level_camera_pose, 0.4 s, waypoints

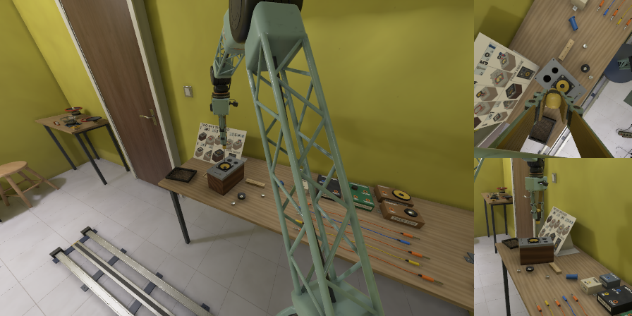R -80 411 856, 0 100 0, -2 0 -100, 30. Base. Head -24 32. Camera 722, 0 54 84, 100 0 0
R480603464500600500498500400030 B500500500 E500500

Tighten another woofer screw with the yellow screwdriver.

R480604464500600500437500422022
